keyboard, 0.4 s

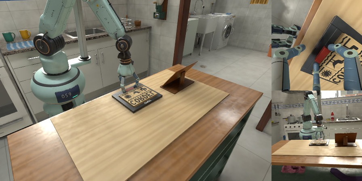R -57 455 770, 1 100 1, 66 0 -75, 70, tips 0 -44 147, 38 22 146, -37 20 146. Base. Camera 496, -1 53 85, 100 2 0

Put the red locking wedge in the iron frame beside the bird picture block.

> a1 r14 w4 k1 e1 z5 middle -1 2 0
